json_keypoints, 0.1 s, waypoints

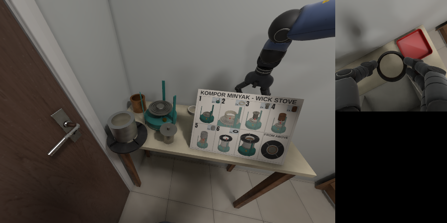R 747 -372 159, 22 -14 -96, -57 -82 -1, 71, tips 0 -47 176, 15 42 178, -15 50 178. Base. Head 8 40. Camera 139 5 536, 76 11 -65, 13 -99 0
{"arm": {"points": [720.7, -355.0, 274.8, 773.1, -334.9, 159.5, 721.5, -409.3, 158.6], "thumb": [0.0, -47.0, 176.1], "index": [15.2, 41.9, 177.7], "middle": [-15.2, 50.4, 178.3]}, "base": [0.0, 0.0, 0.000], "head": [0.134, 0.700]}

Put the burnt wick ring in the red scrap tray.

{"arm": {"points": [724.9, -441.8, 244.6, 774.1, -434.3, 129.2, 724.8, -490.9, 128.9], "thumb": [0.0, -28.5, 173.1], "index": [15.2, 34.1, 176.5], "middle": [-15.2, 29.4, 175.6]}, "head": [0.126, 0.701]}
